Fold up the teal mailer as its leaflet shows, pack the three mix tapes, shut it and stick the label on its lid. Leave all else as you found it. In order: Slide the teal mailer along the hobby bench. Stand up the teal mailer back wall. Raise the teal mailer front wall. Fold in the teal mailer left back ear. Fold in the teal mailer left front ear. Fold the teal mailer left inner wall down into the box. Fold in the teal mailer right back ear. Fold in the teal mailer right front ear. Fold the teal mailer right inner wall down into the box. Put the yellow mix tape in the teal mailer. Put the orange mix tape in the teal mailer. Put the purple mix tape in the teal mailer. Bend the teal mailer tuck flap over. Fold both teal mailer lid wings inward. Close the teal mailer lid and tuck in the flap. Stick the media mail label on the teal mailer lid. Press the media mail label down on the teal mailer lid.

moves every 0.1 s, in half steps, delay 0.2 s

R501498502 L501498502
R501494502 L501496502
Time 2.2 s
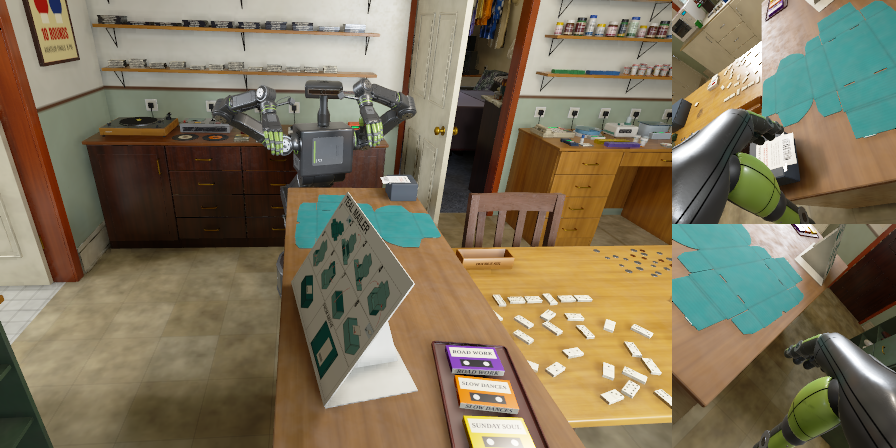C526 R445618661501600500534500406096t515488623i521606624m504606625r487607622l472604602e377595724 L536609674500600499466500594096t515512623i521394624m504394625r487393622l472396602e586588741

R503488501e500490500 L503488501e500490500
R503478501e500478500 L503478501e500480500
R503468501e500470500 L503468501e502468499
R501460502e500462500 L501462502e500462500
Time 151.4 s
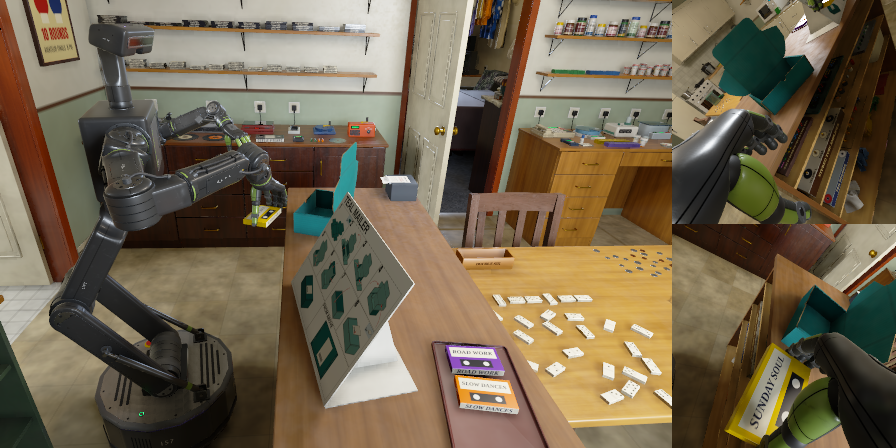C526 R453624518495600501525501597096t515485622i521607623m504606624r487606622l472602604e404583436 L404628661519597484426525562072t515497624i521410625m504410625r487409622l473408608e310615679

hold
R504500502
R519506535500508500500
R535512572500516500500
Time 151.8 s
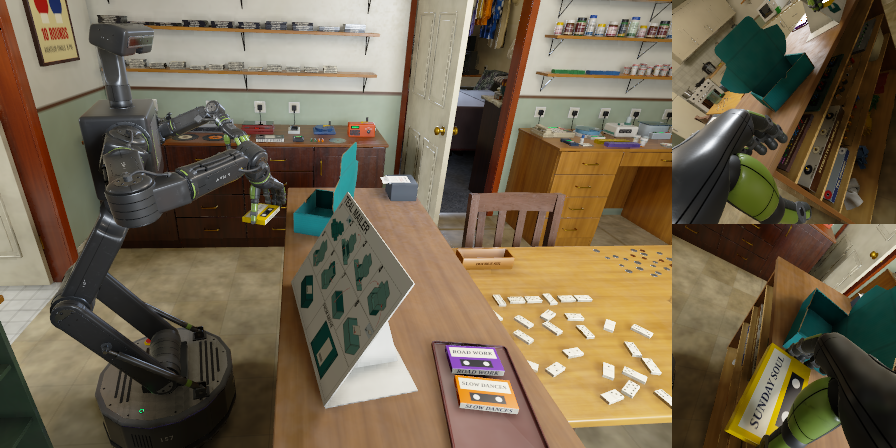C526 R453624519495600501525501597096t515485622i521607623m504606624r487606622l472602604e404584438 L403627662519597484426525562072t515497624i521410625m504410625r487409622l473408608e310615679

R545516592502518499500
R546518594502518499500
R546516589502518499500
R546516586501518497500
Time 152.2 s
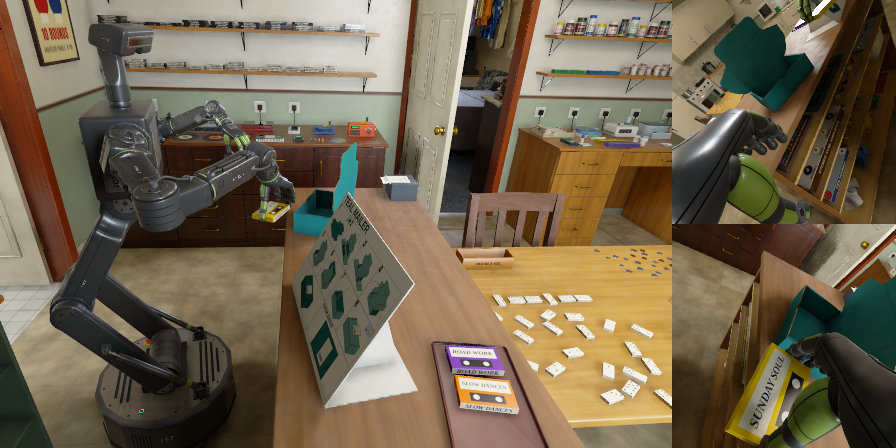C526 R461628534495600502535500594096t515485622i521607623m504606624r487606622l472602604e419590449 L403628662519597484426525562072t515497624i521410625m504410625r487409622l473408608e310615679

R548514585501512497500
R550512584e556512583
R553508582499496498500
R558504582499490498500
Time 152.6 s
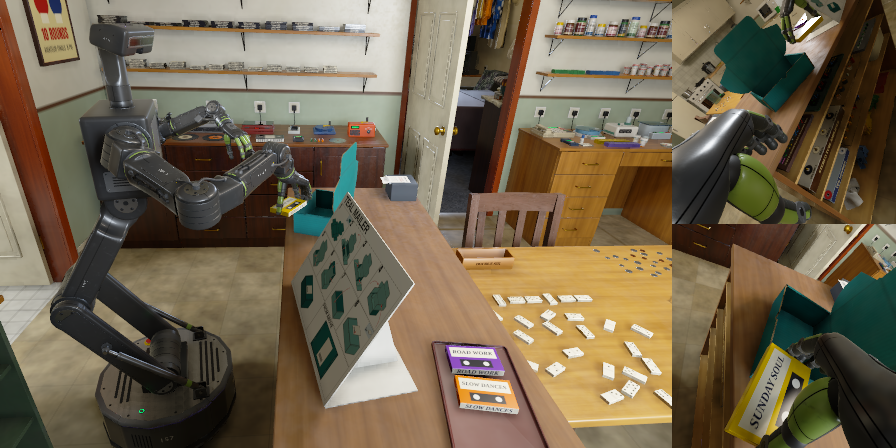C526 R470631551495600503544500590096t515485622i521607623m504606624r487606622l472602604e429594461 L403627662519597484426525562072t515497624i521410625m504410625r487409622l473408608e310615679

R559506581501486497500
R558506579500484496500
R555512577501486497500
R552524572501486497500
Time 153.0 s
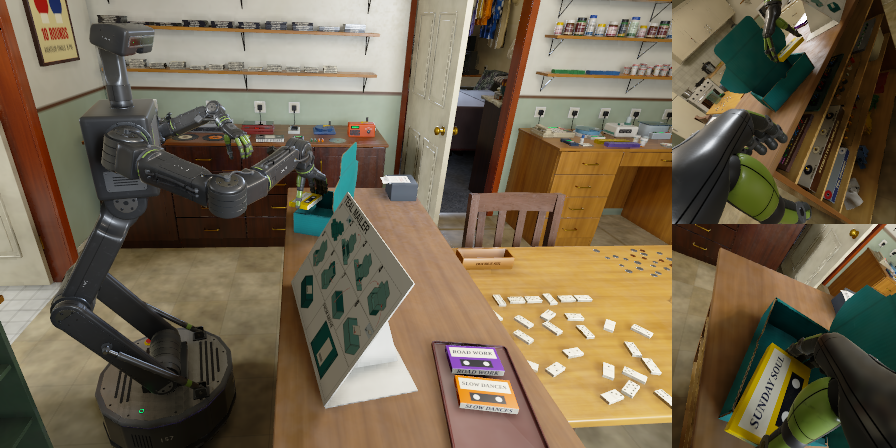C526 R485634571495600502538500593096t515485622i521607623m504606624r487606622l472602604e441596486 L404628662519597484426525562072t515497624i521410625m504410625r487409622l473408608e310615679

R538548549501490497500
R521568525501494497500
R509578507
R502576499502498499500e492530514
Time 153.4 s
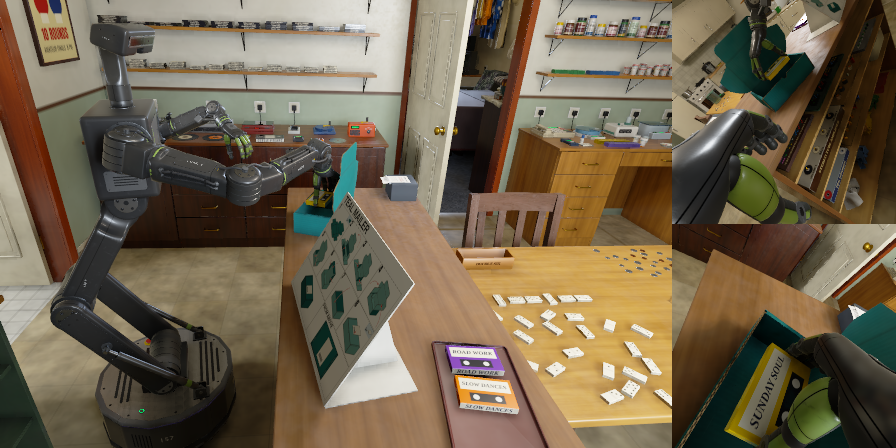C526 R494642585496600501529500596096t515485622i521607623m504606624r487606622l472602604e443600503 L403628663519597484426525562072t515497624i521410625m504410625r487409622l473408608e309615679

R498564497
R498546497t499510503i500495502r501496501
R496524498t500503501i500498501m500499500r500499500
Rt500499499i500501499m500501499r500501500l500501499
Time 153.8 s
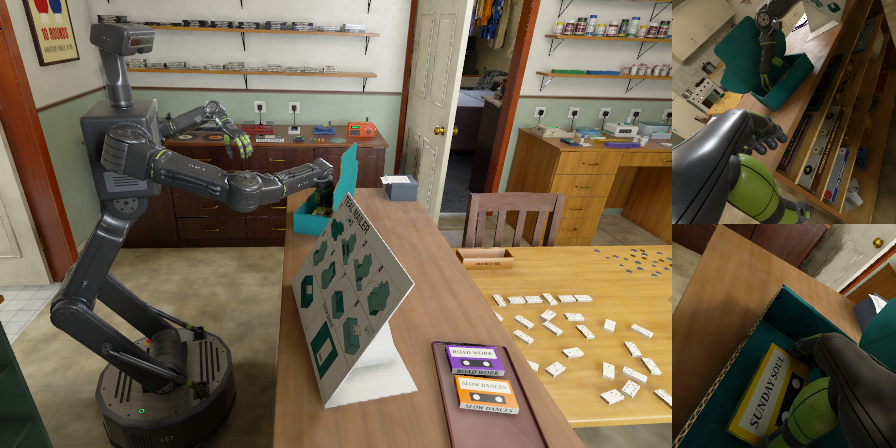C526 R495657585496600501528500596096t515485622i521607623m504606624r487606622l472602604e442606505 L403628662519597484426525562072t515497624i521410625m504410625r487409622l473408608e309615679

Rt500497498i500503498m500504498r500504499l500503498
Rt500495497i500505497m500506497r500505497l500506496
Rt500493495i500508495m500507496r500509495l500508495
Rt500496497i500505497m500505497l500507495
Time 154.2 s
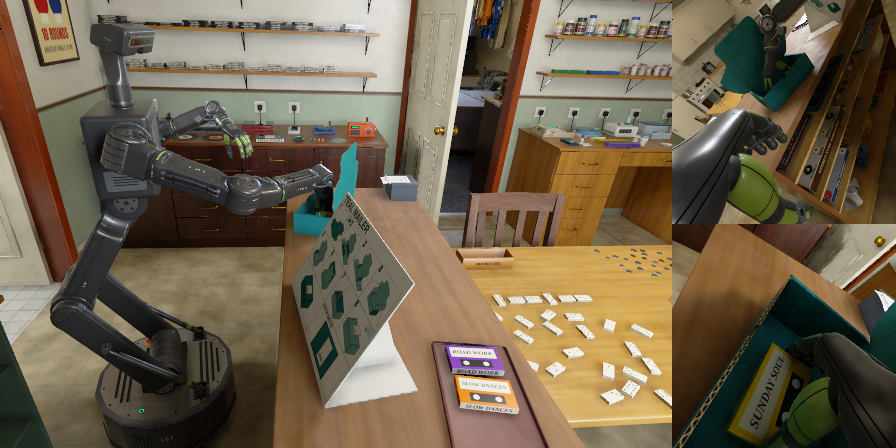C526 R495659585496600502528499596096t515482620i521609622m504609623r487608621l472604602e442606505 L403628662519597484426525562072t515497624i521410625m504410625r487409622l473408608e309615679

Rt499499499m500503499r500505497l500505496
Rt502500501m500502500
hold
R499490498t500501500
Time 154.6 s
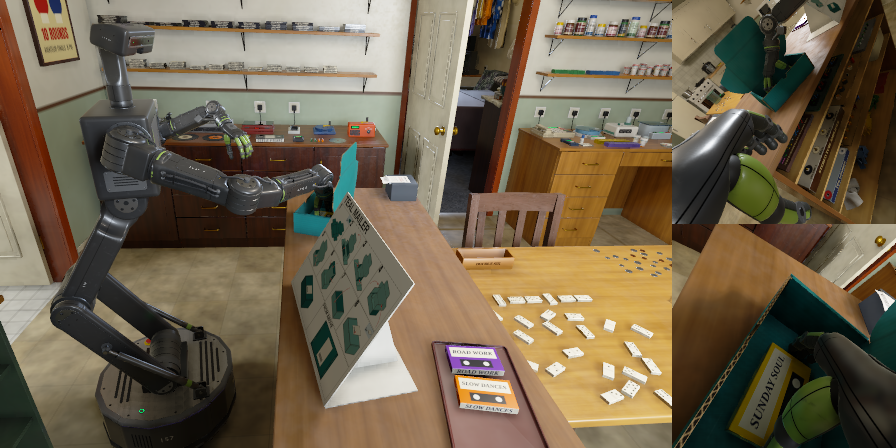C526 R495659585496600501528500596096t514478617i521615618m504615620r487616616l472612596e442606505 L403628662519597484426525562072t515497624i521410625m504410625r487409622l473408608e310615679

R497452499l500501500
R496410498
R496390498
R490396492500502500500
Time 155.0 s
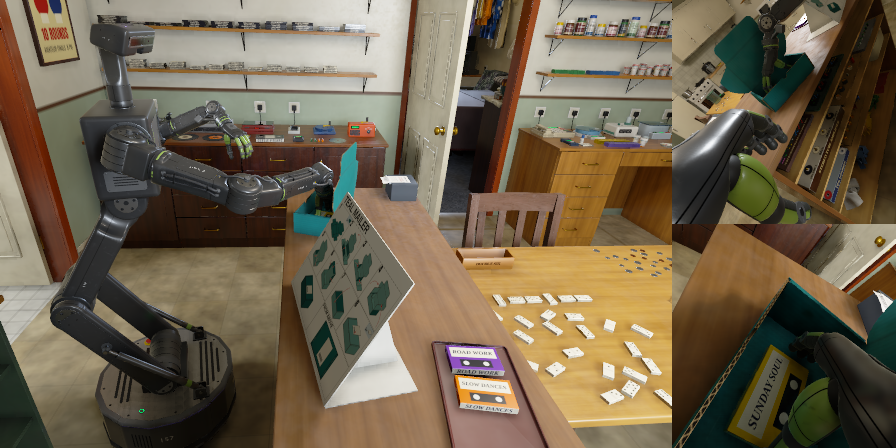C526 R495653585496600502528500596096t515479618i521615618m504616620r487616616l472614595e443602504 L404628662519597484426525562072t515497624i521410625m504410625r487409622l473408608e310615679

R469428463500506500500e502470445
R445466430500512500500e490490404
R434488411501514502500e478498388
R431490411502514503500
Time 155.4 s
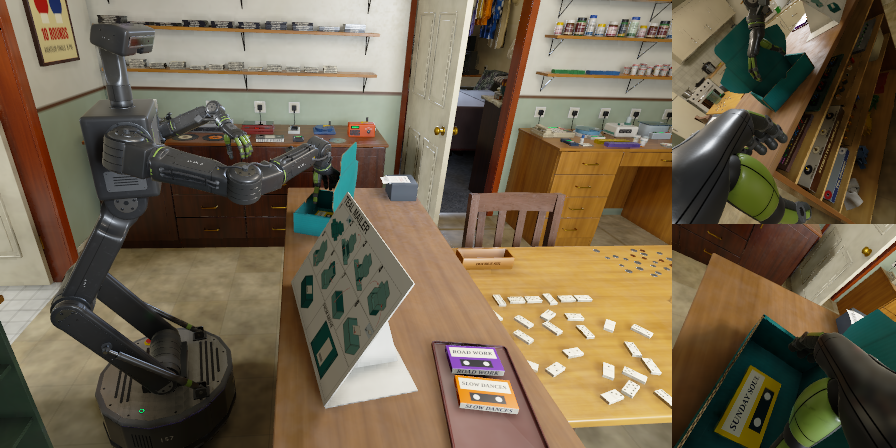C526 R492635583497600501530500595096t515479618i521615618m504616620r487616616l472614596e444596498 L403628662519597484426525562072t515497624i521410625m504410625r487409622l473408608e309615679

R431490411500514504500
R432488412500512504500
R438484411499504503500
R444480410499494503500
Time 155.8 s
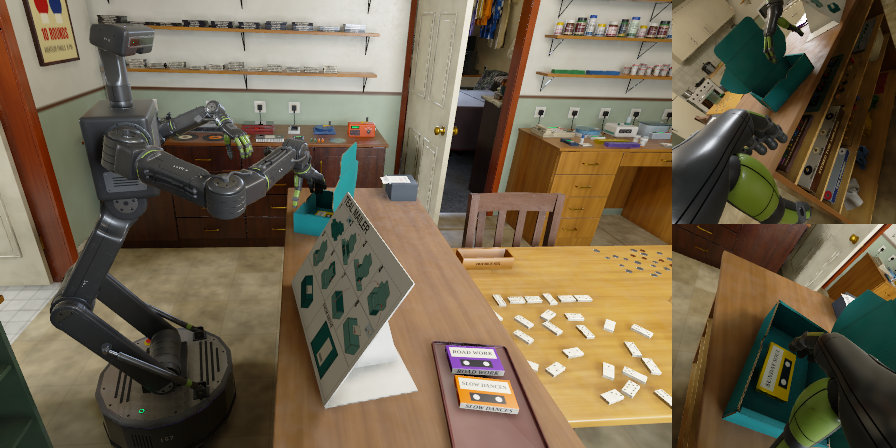C526 R476632562496600502541500591096t515479618i521615618m504616620r487616616l472613596e434595469 L403627662519597484426525562072t515497624i521410625m504410625r487409622l473408608e310615679

R449476405497488502500
R452472403497484502500
R453472405498482504500
R452472403498482504500
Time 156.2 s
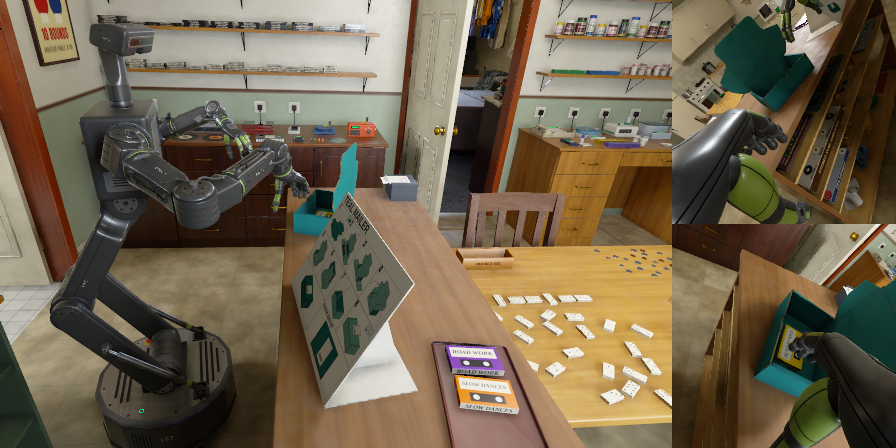C526 R464628543496600501537501593096t515479618i521615618m504616620r487616616l472613596e422591452 L403628662519597484426525562072t515497624i521410625m504410625r487409622l473408608e310615679

R453472405497482502500
R456472410498482501500
R472482445499488503500
R490494478
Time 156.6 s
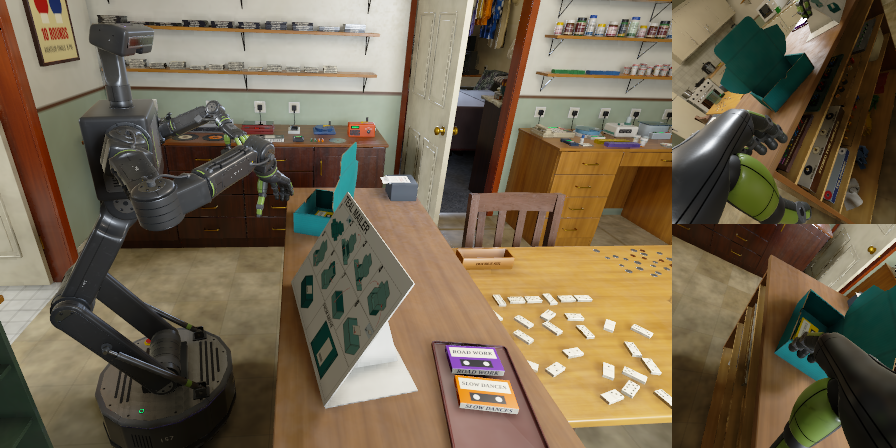C526 R455622525495600499526503596096t515479618i521615618m504616620r487616616l472613596e410586442 L403627662519597484426525562072t515497624i521410625m504410625r487409622l473408608e310615679

hold
hold
hold
hold
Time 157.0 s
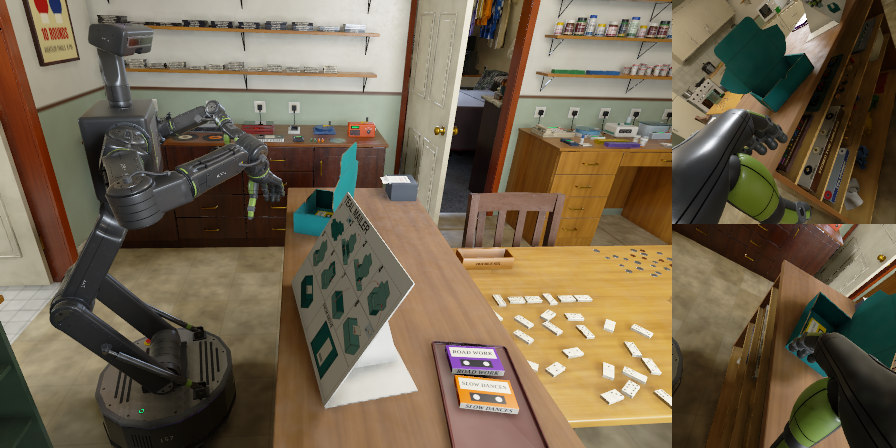C526 R451620518494600498521503598096t515479618i521615618m504616620r487616616l472613596e405583438 L403627662519597484426525562072t515497624i521410625m504410625r487409622l473408608e310615679

hold
B500496500
B500489500
B501483500
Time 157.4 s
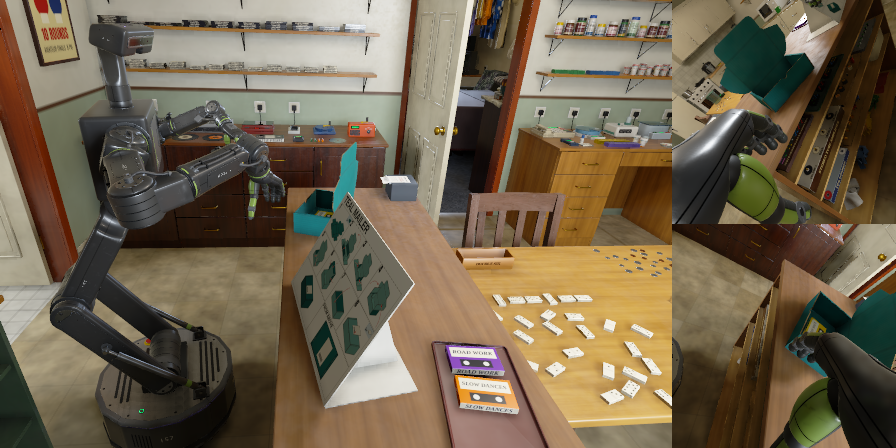C526 R451620518494600498521503598096t515479618i521615618m504616620r487616616l472613596e405584438 L403627662519597484426525562072t515497624i521410625m504410625r487409622l473408608e310615679

B501478500
B501472500
R499498498 B501467500
B502463500
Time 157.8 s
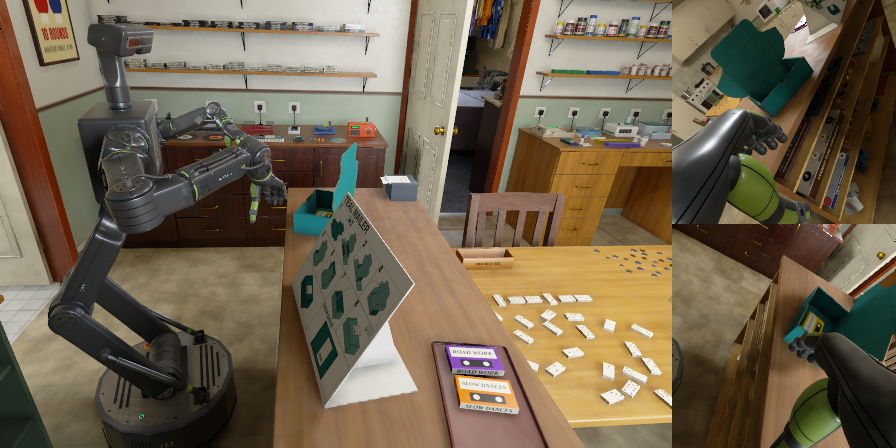C526 R455620509494600498521503598096t515479618i521615618m504616620r487616616l472613596e408583429 L407628653519597484426525562072t515497624i521410625m504410625r487409622l473408608e313615670

B502458499
B502454499
B502450500
B502446500
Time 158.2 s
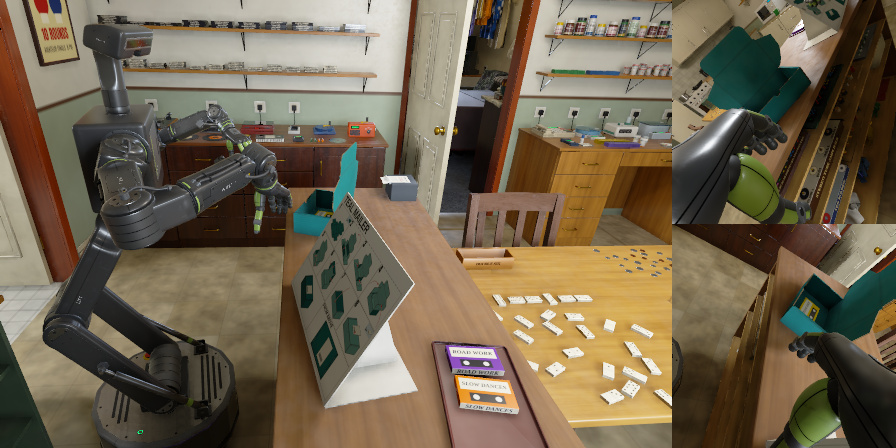C526 R461620492494600498521503598096t515479618i521615618m504616620r487616616l472613596e414584412 L413628636519597484426525563072t515497624i521410625m504410625r487409622l473408608e319615654

B503442500
B503439499
B503437499
B502436499
